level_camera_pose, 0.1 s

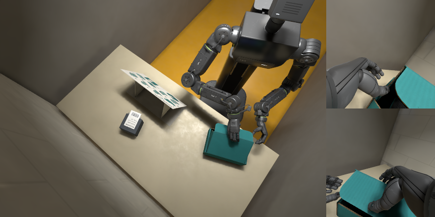R 364 1085 233, 34 88 -32, -28 -23 -93, 62, tips 13 2 104, 18 77 105, 3 76 104, -11 77 102, -23 77 91. L 472 1138 210, -68 34 -65, -68 3 73, 27, tips 13 -19 105, 17 -59 105, 3 -59 105, -10 -60 102, -23 -61 92. Base. Camera 1264, -5 94 35, 100 6 0
R591771308534588468472477407062t500500500i500500500m500500500r500500500l500500500 L618784303432534435432503573027t500500500i500500500m500500500r500500500l500500500 B500500500

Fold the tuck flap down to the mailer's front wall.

R591771308534588468471477407061t500502500m500499500r500498500 L628785300422537449447506585024t500498500i500501501r500504500l500503500
